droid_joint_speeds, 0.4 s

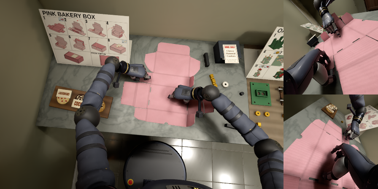R joints 37 26 -58 87 66 -58 -37, 486 -31 16, -1 0 -100, 21 98 0, 51, tips 14 2 124, 15 92 125, 6 43 74, -10 40 66, -21 39 59. L joints 52 27 -65 40 119 -67 -99, 588 172 3, 1 -25 -97, -5 97 -25, 12, tips 17 -27 107, 17 -66 108, 6 -43 74, -10 -40 66, -21 -39 60. Torso joints 844. Base. Camera 245 155 947, 26 1 -97, 10 -100 1

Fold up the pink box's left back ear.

[-0.01, 0.01, 0.00, 0.00, 0.00, 0.00, -0.01, 0.48, 0.002, -0.001, 0.002, 0.001, 0.001, 0.003, 0.000, 0.000, 0.000, 0.000, 0.000, 0.000, 0.000, 0.000, 0.000, -0.03, 0.07, 0.05, 0.25, 0.30, 0.00, 0.03, 0.89, 0.001, -0.004, -0.002, 0.000, 0.000, 0.000, 0.000, 0.000, 0.000, 0.000, 0.000, 0.000, 0.000, 0.000, 0.000, 0.001, 0.000, 0.000, 0.000]
